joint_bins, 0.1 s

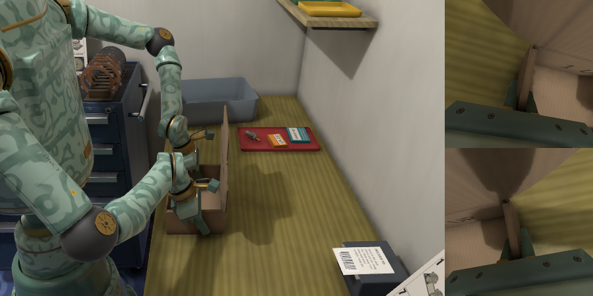R joints 41 24 -76 96 47 -92 102, 435 -91 822, 40 -2 -92, -5 -100 0, 10. L joints 76 24 -124 98 52 -64 119, 439 120 822, 40 -3 -92, -5 -100 0, 9. Torso joints 414. Base. Camera 391 -805 1507, 10 85 -52, 99 -10 3

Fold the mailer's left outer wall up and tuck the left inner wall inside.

131 131 128 138 135 118 134 66 133 132 129 139 132 121 131 76 128 128 128 128
